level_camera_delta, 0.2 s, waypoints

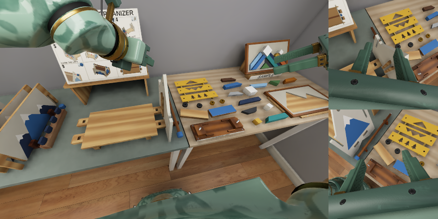R 345 172 310, -64 65 42, 56 1 83, 66. L -65 181 347, 34 64 69, 90 0 -43, 40. Base. Camera 532, 0 78 62, 100 0 0

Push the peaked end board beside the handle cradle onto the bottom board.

R500500500 L500500500500500500500 B500505500
